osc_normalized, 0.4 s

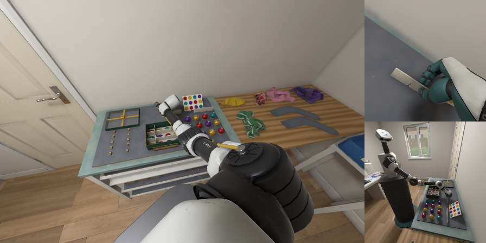R 623 -453 52, 7 -5 -100, 83 -56 9, 8, tips 15 36 125, 24 59 125, 7 59 125, -10 40 66, -21 39 59. Base. Head -42 49. Camera 51 -57 717, 49 -44 -75, -67 -74 0

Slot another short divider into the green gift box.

[-0.003, 0.002, -0.004, 0.000, 0.000, 0.000, 1.00, 0.001, 0.026, 0.000, 0.000, -0.027, 0.001, 0.000, -0.035, 0.000, 0.000, 0.000, 0.000, 0.000, 0.000, 0.000, 0.000, 0.000, 0.000, 0.000, 0.000]
